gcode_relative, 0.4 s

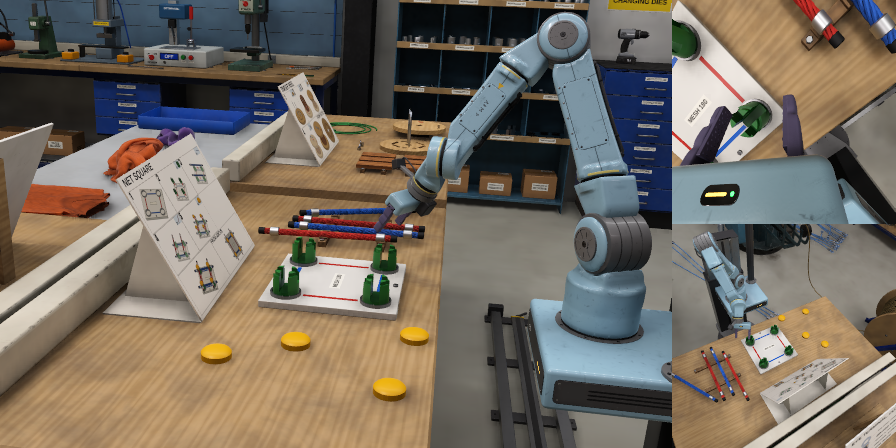R 479 -174 109, 47 -30 -83, -55 -83 -1, 64. Camera 388 1427 616, 14 -94 -31, -99 -16 4

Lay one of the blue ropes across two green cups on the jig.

G91 G1 X10.1 Y-70.5 Z3.2 A-0.4 B-1.6 C13.7 S64.0
